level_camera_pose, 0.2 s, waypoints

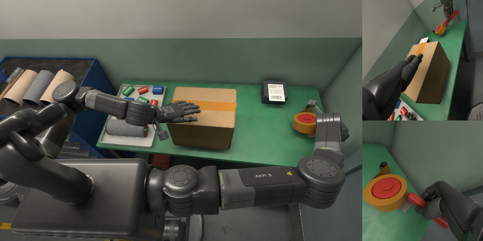R 528 836 403, -3 100 2, 96 2 27, 15, tips 19 30 125, 19 62 125, 3 59 126, -13 55 122, -27 57 109. L -88 673 397, 4 100 3, -80 5 -59, 30, tips 56 -104 75, 27 -143 96, 5 -154 102, -17 -145 98, -39 -123 85. Base. Camera 945, -10 84 53, 99 12 0
R632709351497600502596502527015t500500500i500500500m500500500r500500500l500500500 L478668349504600503420505441030t500500500i500500500m500500500r500500500l500500500 B500500500

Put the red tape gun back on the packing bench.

R632718348497600502596502528000t501541480i501478491m501488495r501493497l500501500 L478668349505600503420506440029r500501501
